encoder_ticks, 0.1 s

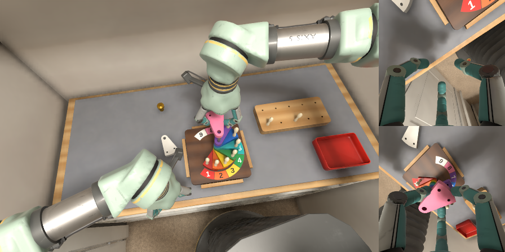R joints 116 5 -109 79 -90 96 -63, 513 24 202, 0 0 -100, 19 -98 0, 41, tips 0 -30 146, 24 14 146, -24 13 146. L joints 110 51 -107 132 -111 96 -57, 372 218 124, 0 -1 -100, -28 -96 1, 55, tips 0 35 147, 30 -18 146, -31 -18 146. Torso joints 298. Base. Camera 284 151 683, 43 -9 -90, -30 -95 -5
3366,2109,806,2947,1020,3136,1332,41,0,-30,146,24,14,146,-24,13,146,3303,2625,828,3544,788,3143,1394,55,0,35,147,30,-18,146,-31,-18,146,298,0,0,2048

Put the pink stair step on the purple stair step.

3360,2113,808,2948,1020,3129,1311,27,0,-16,141,12,5,141,-11,3,140,3303,2624,828,3544,788,3143,1394,55,0,35,147,30,-18,146,-30,-18,146,298,0,0,2048
